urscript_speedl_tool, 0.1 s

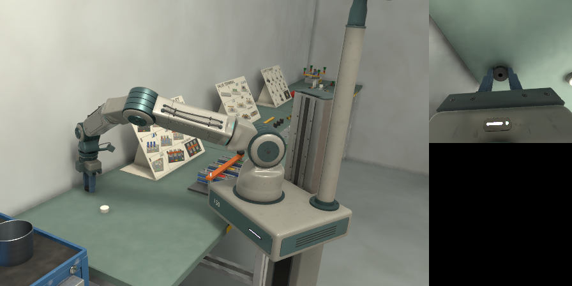R -428 673 1337, -3 100 4, 68 4 -73, 32. Base. Camera 691, 2 33 94, 100 -7 0

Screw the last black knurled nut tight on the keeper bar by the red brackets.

speedl(in_tool([0.021, 0.011, -0.044, 0.00, -0.01, -0.13]), a=5)
rq_move(255)
set_base([0.000, 0.000, 0.00])
